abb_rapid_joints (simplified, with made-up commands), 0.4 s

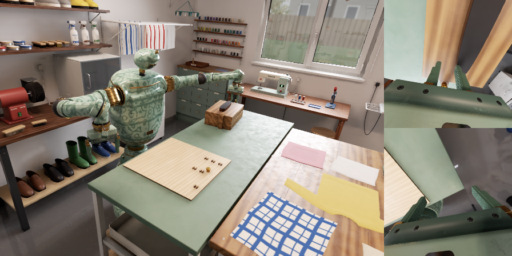R joints 128 81 -105 91 -131 129 -25, 432 -526 175, 1 0 -100, -21 -98 0, 110. L joints 104 79 -80 58 129 -129 -53, 416 674 148, 0 0 -100, -98 -21 0, 33. Torso joints 287. Base. Camera 1281 -1039 757, -54 73 -42, 78 62 7
T_ROB_R: MoveAbsJ [128.3,81.1,-105.4,90.8,-131.5,128.6,-24.6], v10, fine, tool0;
T_ROB_R: g_MoveTo 110.0;
T_ROB_L: MoveAbsJ [104.0,79.1,-80.2,58.2,129.1,-128.7,-53.3], v10, fine, tool0;
T_ROB_L: g_MoveTo 33.4;
Set_torso [286.7];
Set_base [0.0,0.0,0.0];

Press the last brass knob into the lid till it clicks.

T_ROB_R: MoveAbsJ [128.4,81.1,-105.4,90.8,-131.5,128.6,-24.7], v30, fine, tool0;
T_ROB_L: MoveAbsJ [103.9,79.3,-80.3,58.7,129.1,-128.5,-53.1], v30, fine, tool0;
Set_base [2.5,-8.0,0.0];
